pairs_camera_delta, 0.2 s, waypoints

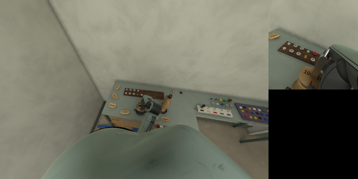R 67 134 810, -28 53 80, 19 -79 58, 26, tips 22 25 129, 22 87 130, 8 53 76, -14 51 68. Base. Head -40 54. Camera 886, 0 -59 -81

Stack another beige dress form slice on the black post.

position x=+0 y=+7 z=+10 rotation rx=+0.2 ry=+0.2 rz=+0.0 grip=-15 thumb thumb_x=+0 thumb_y=+5 thumb_z=-1 index index_x=+1 index_y=-5 index_z=-1 middle middle_x=+0 middle_y=+0 middle_z=+0 ring ring_x=+0 ring_y=+0 ring_z=+0 | base forward=+0 left=+0 turn_left=+0.0
